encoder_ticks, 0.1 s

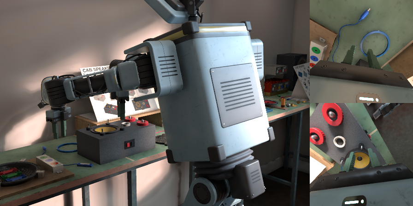R joints 103 -5 -90 89 -95 90 29, 373 115 179, 0 0 -100, -91 41 0, 39. L joints 90 37 -82 68 -102 82 50, 586 302 82, 0 1 -100, 33 -94 0, 38. Torso joints 474. Base. Camera -871 1043 576, 72 -66 -22, -67 -74 0
3216,1993,1025,3065,971,3076,2374,39,3077,2472,1111,2823,889,2986,2616,38,474,0,0,2048

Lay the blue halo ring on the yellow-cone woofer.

3216,1993,1025,3065,970,3076,2375,39,3048,2460,1105,2805,876,2954,2614,33,474,0,0,2048
